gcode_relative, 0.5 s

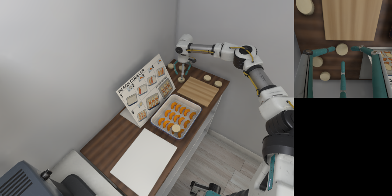R 599 -637 59, 1 0 -100, 62 78 0, 62, tips 0 -38 199, 33 19 199, -32 19 199. Base. Camera 301 316 989, 36 -53 -77, -87 -48 -7

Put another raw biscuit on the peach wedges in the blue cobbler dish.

G91 G1 X0.2 Y-2.0 Z-18.6 A0.0 B0.0 C0.0 S66.7
M100 (thumb) 0.0 -1.9 0.0
M100 (index) 1.1 0.6 0.0
M100 (middle) -2.7 0.9 0.0
